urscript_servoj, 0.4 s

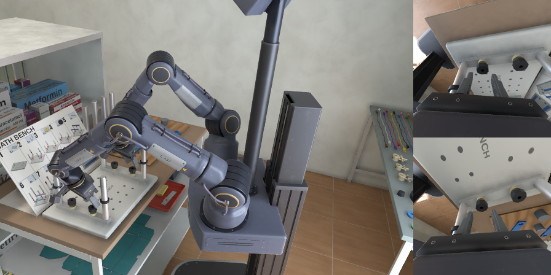R joints -32 57 -40 100 -7 49 -45, 427 -230 820, -23 -32 -92, 82 -57 0, 43. L joints -13 62 -7 73 9 59 61, 523 33 819, -23 -32 -92, 82 -58 0, 42. Torso joints 503. Base. Camera 188 979 1618, -5 -88 -47, -100 1 8
servoj([-0.5661, 0.9913, -0.6939, 1.7406, -0.1202, 0.8556, -0.7794]) # right
rq_move(156) # right
servoj([-0.2225, 1.0825, -0.1172, 1.2756, 0.1510, 1.0246, 1.0574]) # left
rq_move(157) # left
set_torso([0.503])
set_base([0.000, 0.000, 0.0000])

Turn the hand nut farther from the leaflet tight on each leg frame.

servoj([-0.5278, 1.0611, -0.6680, 1.7294, -0.1107, 0.7930, -0.7654]) # right
servoj([-0.2022, 1.1397, -0.1152, 1.2672, 0.1535, 0.9765, 1.0367]) # left
set_base([0.000, 0.000, -0.0004])
